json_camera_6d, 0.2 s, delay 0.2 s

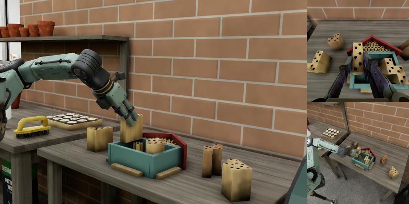R -84 52 1091, 43 64 63, 76 11 -64, 26. Base. Camera 360, 3 -99 -14
{"arm": {"position": [-0.084, 0.052, 1.091], "rotation": [0.482, -0.759, 0.438, 0.761, 0.115, -0.639], "gripper": 0.026}, "base": [0.000, 0.000, 0.000]}

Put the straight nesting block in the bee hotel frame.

{"arm": {"position": [-0.084, 0.060, 1.092], "rotation": [0.479, -0.760, 0.439, 0.763, 0.114, -0.636], "gripper": 0.018}, "base": [0.000, 0.000, 0.000]}
